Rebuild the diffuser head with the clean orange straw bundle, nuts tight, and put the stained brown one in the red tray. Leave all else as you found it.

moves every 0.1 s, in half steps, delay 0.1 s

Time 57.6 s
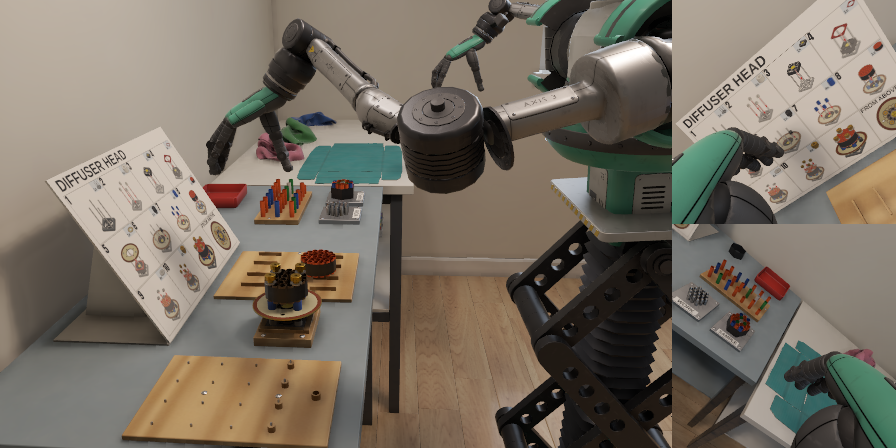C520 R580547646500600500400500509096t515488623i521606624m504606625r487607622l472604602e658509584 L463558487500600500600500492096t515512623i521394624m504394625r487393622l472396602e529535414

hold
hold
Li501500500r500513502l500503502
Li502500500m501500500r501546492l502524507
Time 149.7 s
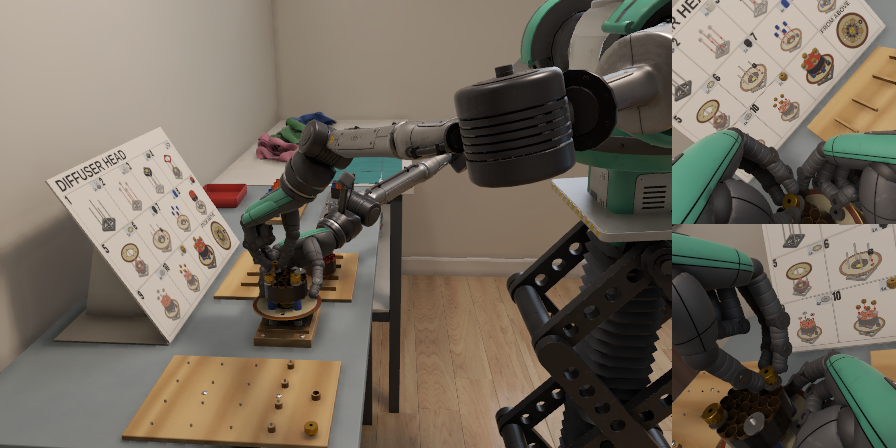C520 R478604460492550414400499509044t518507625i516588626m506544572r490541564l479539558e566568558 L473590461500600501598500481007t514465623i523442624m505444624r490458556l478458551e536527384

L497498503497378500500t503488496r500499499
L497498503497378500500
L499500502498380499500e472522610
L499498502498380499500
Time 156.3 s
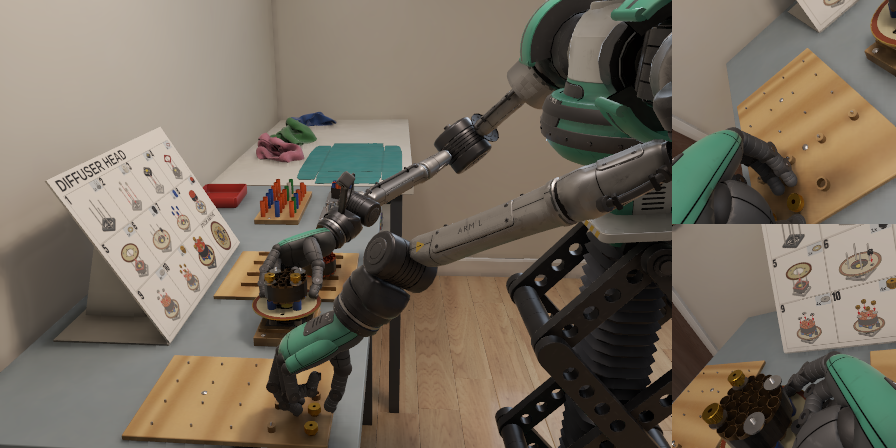C520 R478604460492550414400499509044t518507625i516588626m506544572r490541564l479539558e566568558 L489609399500600500599500488025t515473624i524433625m506433625r490460566l479461559e572519351

L496450507500552500500
L496448507500562500500i500501500
L492448509500564500500
L494450510500564500500
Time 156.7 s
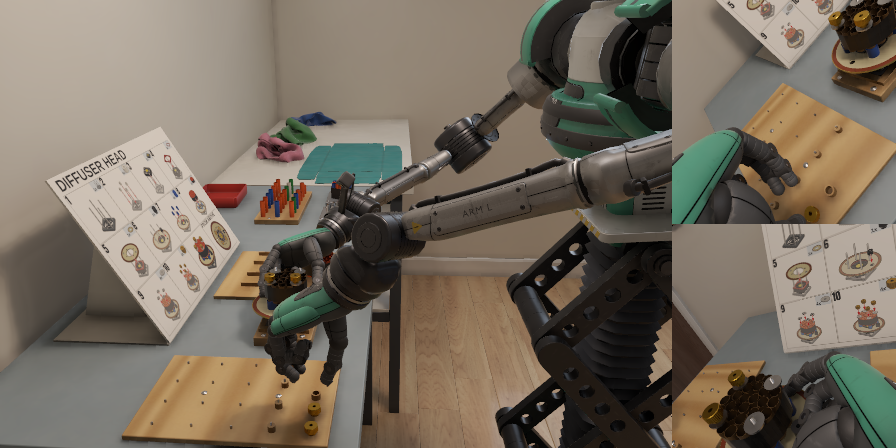C520 R478604460492550414400499509044t518507625i516588626m506544572r490541564l479539558e566568558 L489599401500600499587500450024t515473624i524434625m506433625r490460566l478461560e576517350

L493450518500570500500
L490448528501580498500
L486448541501588498500
L480456561501598498500
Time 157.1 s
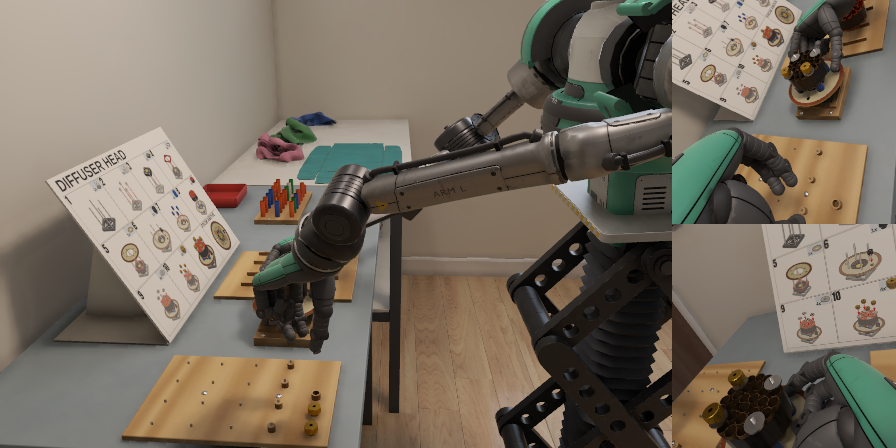C520 R478604460492550414400499509044t518507625i516588626m506544572r490541564l479539558e566568558 L487588406500600499548499412024t515473624i524434625m506433625r490460566l478461560e569516352

L474468583500604500500
L467482601500600500500
L465494607500592500500
L465500607500588500500
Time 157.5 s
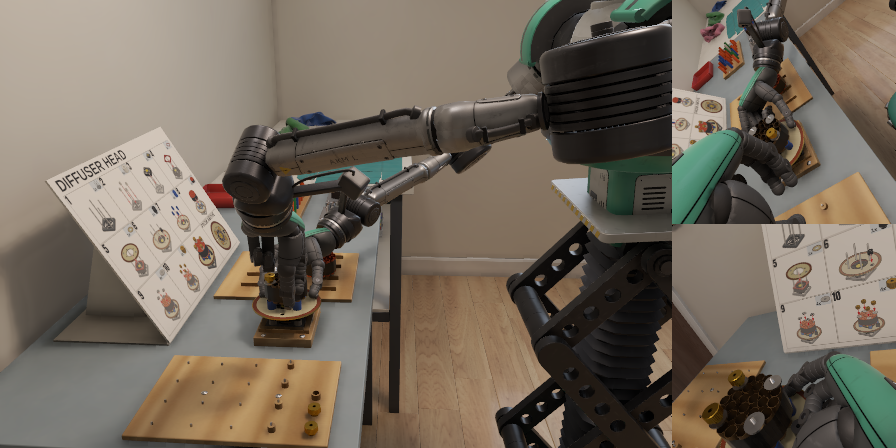C520 R478604460492550414400499509044t518507625i516588626m506544572r490541564l479539558e566568558 L480583425500600500480500402024t515473624i524434625m506433625r490460566l478461560e546517369

L468502604500586500500
L467500598498580499500e423510663
L469502589498572499500
L476506569499554502500
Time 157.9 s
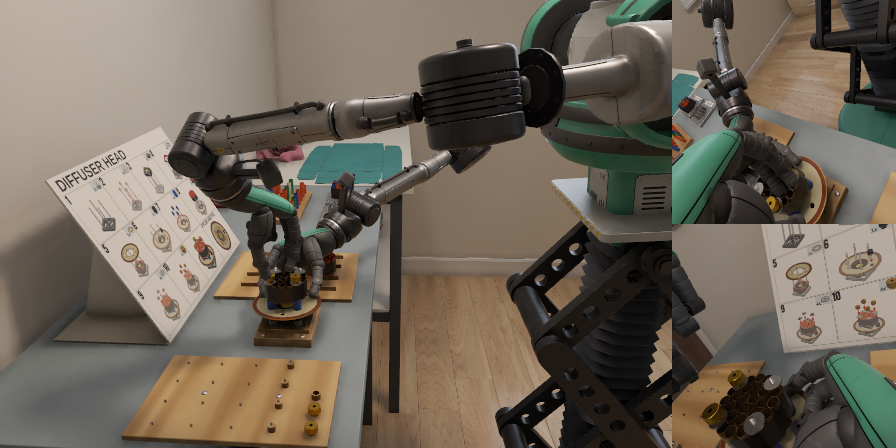C520 R478604460492550414400499509044t518507625i516587626m506544572r490541564l479539558e566568558 L474583445501600500430500429024t515473624i524434625m506433625r490460566l478461560e529520402

L488518545499536502500
L493514518499518502500
L496506505
hold
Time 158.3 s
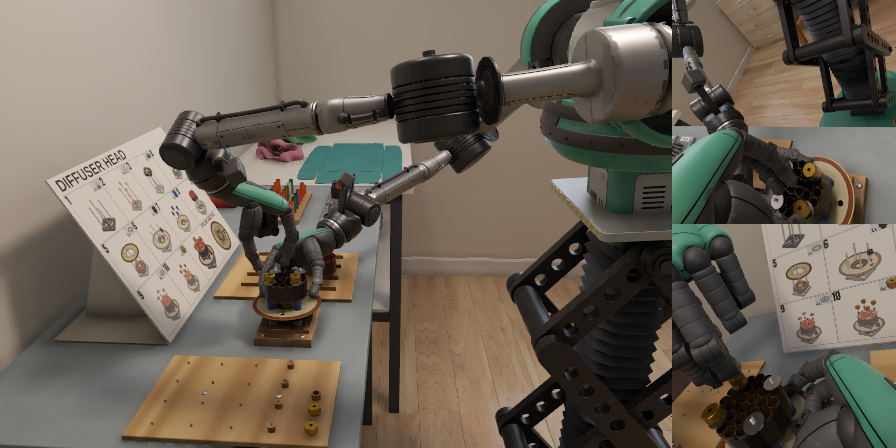C520 R478604460492550414400499509044t518507625i516588626m506544572r490541564l479539558e566568558 L472586451500600500419500442024t515473624i524434625m506433625r490460566l478461560e527524417

hold
L498508499
L500514500
L500516500
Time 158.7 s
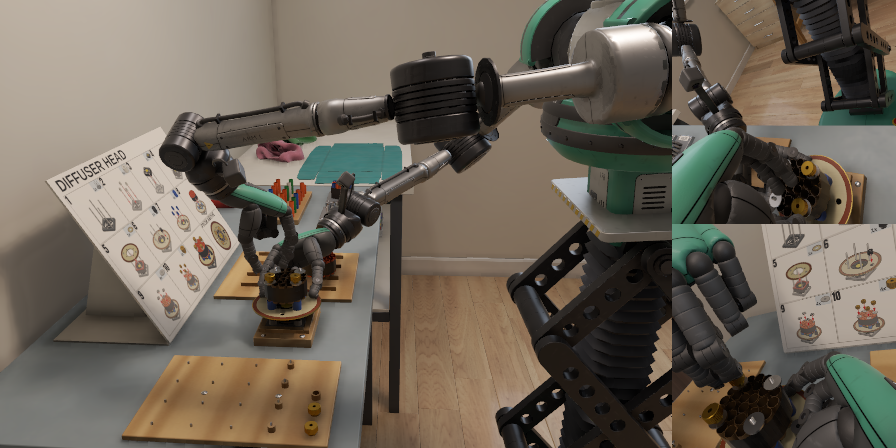C520 R478604460492550414400499509044t518507625i516588626m506544572r490541564l479539558e566568558 L472588451500600500419500442024t515473624i524434625m506433625r490460566l478461560e527525418

L499514502
L499516502
L500516500t500498500i500502500m500503500
L498510499t500496500i500505500m500505500
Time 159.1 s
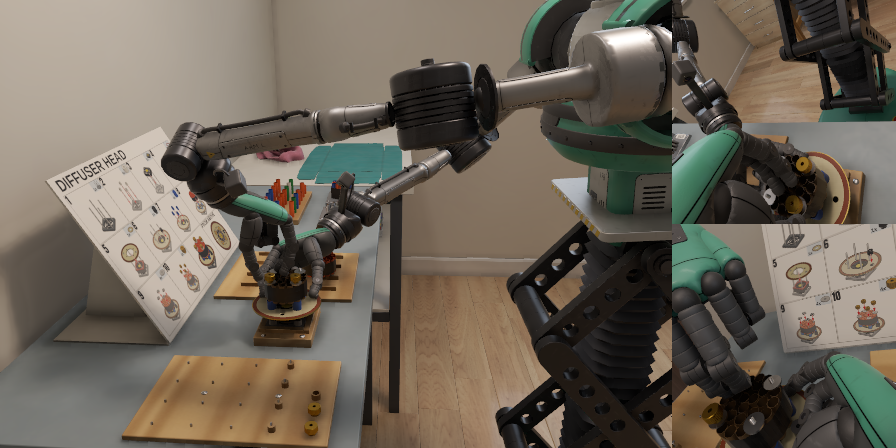C520 R478604460492550414400499509044t518507625i516588626m506544572r490541564l479539558e566568558 L472590451500600500419500442024t515473624i524434625m506433625r490460566l478461560e527526420

Lt500496500m500505500
Lt500496500i500505500m500505500
Lt500496500i500505500m500505500
Lt500496500
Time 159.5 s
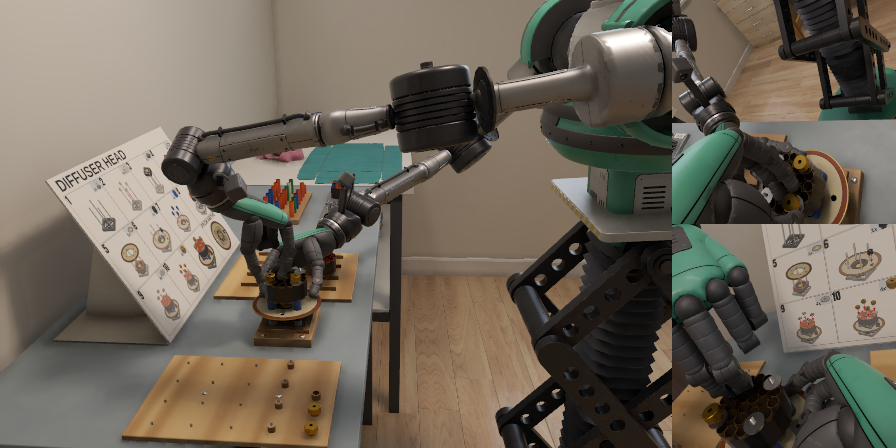C520 R478604460492550414400499509044t518507625i516588626m506544572r490541564l479539558e566568558 L472591451500600500419500442013t515468624i524440625m506440625r490460566l478461560e527527422

Lt499500500i499500500m500501500
Lt500495498i499501499m500502498r500500499l501500499
Lt501490496i499504498m499504497r500500497l501500497
Lt501489496m499505497
L500500500t501490497r500500497
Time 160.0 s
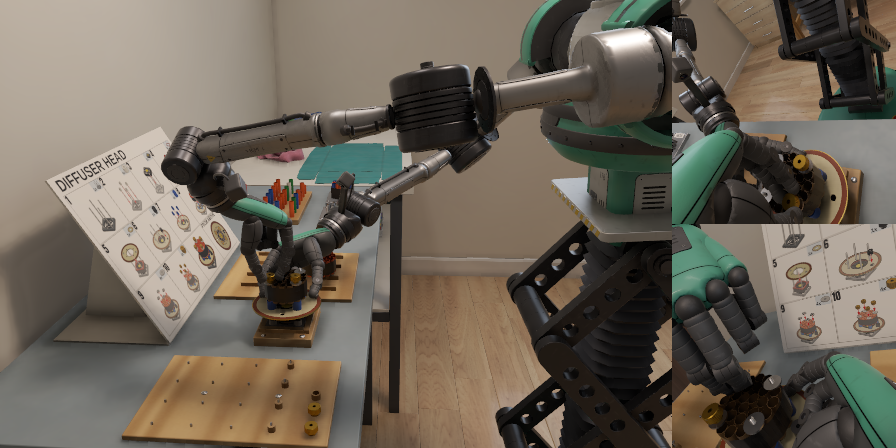C520 R478604460492550414400499509044t518507625i516588626m506544572r490541564l479539558e566568558 L472591451500600500419500442009t515466623i523442625m506442624r490460564l479461558e527527422

Li499504499r500500497l501499497
hold
Lt501490497m500505498r500500497
Li499505498r500500497l500500498
L500500500500496500500t501489497l500500498
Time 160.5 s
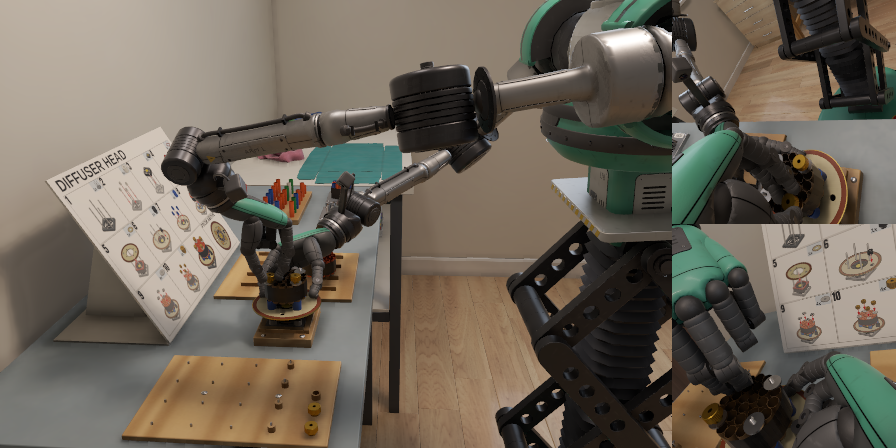C520 R478604460492550414400499509044t518507625i516587626m506544572r490541564l479539558e566568558 L472591451500600500419500442008t515466623i523443625m506442624r490460560l479460554e527527421

L500500500500472500500r500499497l500500498
L500500500500446500500l500499498
L498500499502430501500e510480383
L498500499502416501500
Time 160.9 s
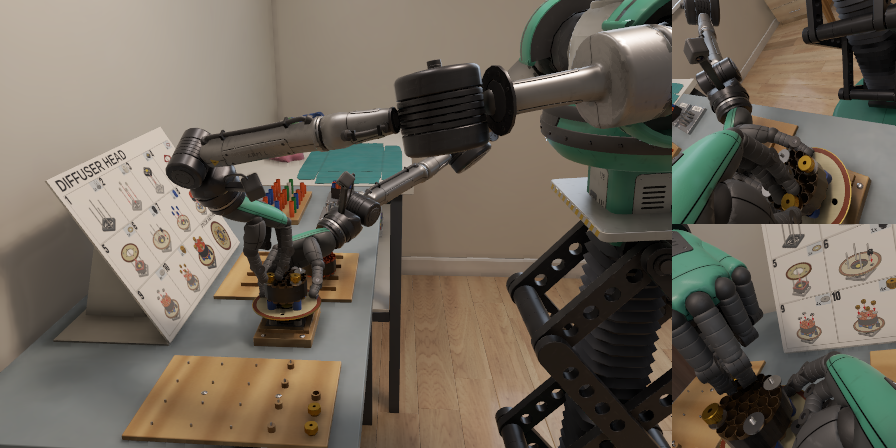C520 R478604460492550414400499509044t518507625i516588626m506544572r490541564l479539558e566568558 L472591451500600499441499419008t514465624i523443624m506442624r490459557l479460552e528525404

L498500499502396501500t502488496r500499499l500499499
L498500499502386501500e544472383
L498500499502386501500
L500500500504398501500t503490497i499506498r499499499e533448439
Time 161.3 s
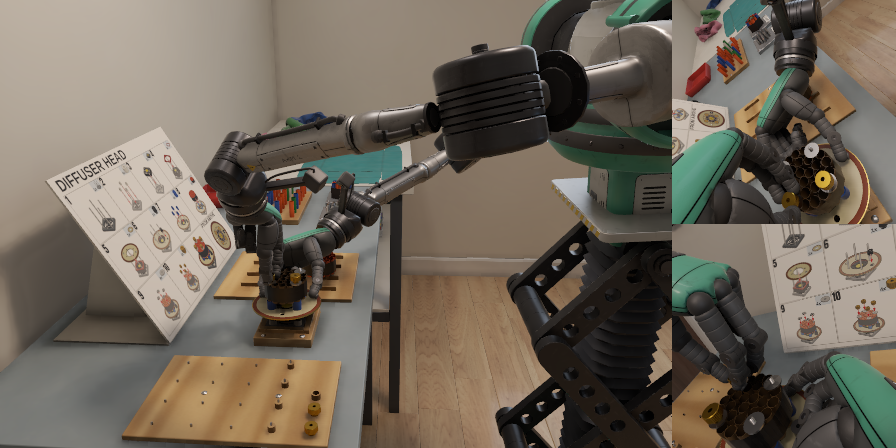C520 R478604460492550414400499509044t518507625i516588626m506544572r490541564l479539558e566568558 L472591451500600498513498401007t514464623i523442625m506442624r490458556l478459551e536518382

L500500500504420501500
L497498500502438501500
L499500502500444500500e500430513
L497500500500446500500
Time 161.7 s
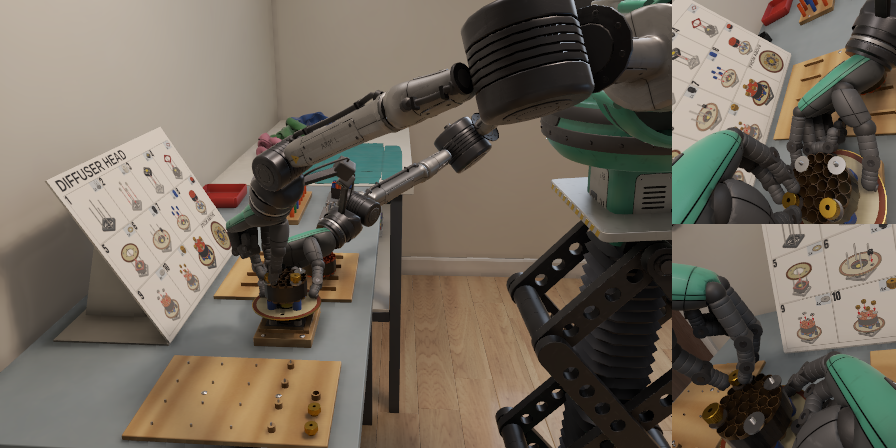C520 R478604460492550414400499509044t518507625i516588626m506544572r490541564l479539558e566568558 L472591451500600500559500419007t515465623i524442625m506443624r490458556l478458551e539506379

L498498499500448500500
L498500499500450500500e496448533
L500500500500452497500e500490506
L500500500501452498500e501528483
